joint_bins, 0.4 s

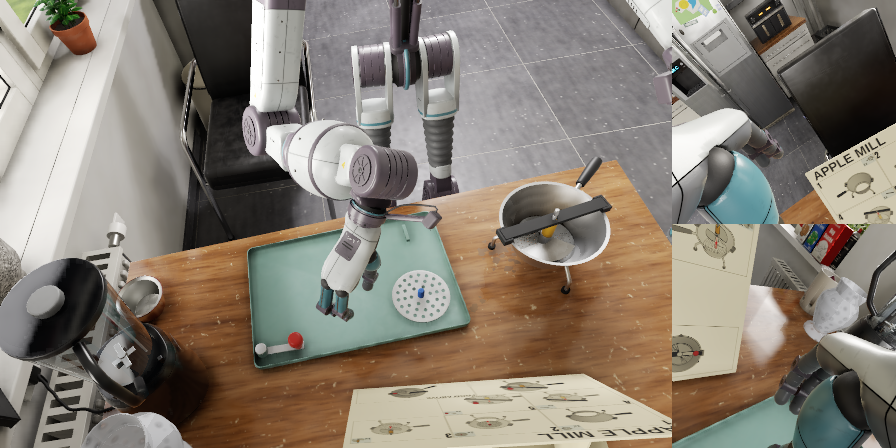R joints 21 18 -25 116 -14 -108 68, 576 -203 886, 0 0 -100, 65 -76 0, 44, tips 21 25 153, 33 90 154, 9 90 154. L joints 62 29 -31 101 33 -98 33, 770 184 1175, 0 0 -100, -100 0 0, 119, tips 22 14 152, 30 -130 154, 6 -130 154. Torso joints 560. Camera 962 -180 1645, -59 -5 -81, 8 99 -12

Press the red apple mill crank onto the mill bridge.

129 132 153 104 128 132 145 93 128 128 128 128 128 128 128 128 128 128 128 128 128 128 128 128 255 128 128 128 128 128 128 128 128 128 128
